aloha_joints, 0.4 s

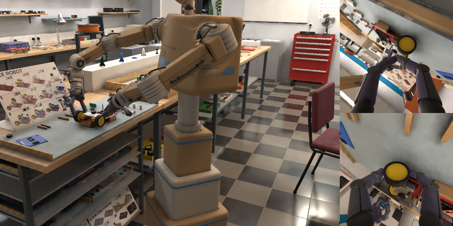R joints 72 42 -104 48 -48 45 -120, 457 -328 51, 7 63 -77, -69 -53 -50, 52, tips 0 -34 145, 0 35 146. L joints 61 3 -103 84 -8 -17 18, 350 -183 109, 21 -84 -50, 65 51 -57, 0, tips 0 9 145, 0 -5 146. Torso joints 610. Base. Camera 654 1267 588, -38 -87 -32, -92 40 2
[1.056, 0.050, -1.799, 1.470, -0.134, -0.303, 0.316, 0.00, 0.000, 0.009, 0.145, 0.000, -0.005, 0.146, 1.258, 0.741, -1.817, 0.834, -0.830, 0.779, -2.094, 0.41, 0.000, -0.034, 0.145, 0.000, 0.035, 0.146, 0.610, 0.000, 0.000, 0.000]

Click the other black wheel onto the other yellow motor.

[0.969, -0.007, -1.834, 1.289, -0.065, -0.205, 0.242, 0.00, 0.000, 0.007, 0.145, 0.000, -0.001, 0.144, 1.258, 0.742, -1.816, 0.835, -0.831, 0.780, -2.093, 0.29, 0.000, 0.003, 0.131, 0.000, -0.018, 0.120, 0.610, 0.000, 0.000, 0.000]
